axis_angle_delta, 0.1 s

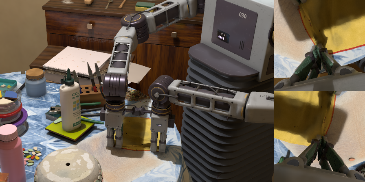R 662 27 779, 0 0 -100, 68 73 0, 3. L 546 127 778, 0 0 -100, -68 -74 0, 3. Camera 1283 1019 1659, -50 -71 -50, -82 56 3

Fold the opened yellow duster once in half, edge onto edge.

right position: 0.0 -0.1 -0.4; rotation: -0.89 0.27 0.38 0.1; gripper: 0.5
left position: 0.0 0.1 -0.4; rotation: 0.74 0.64 0.21 0.1; gripper: 0.5
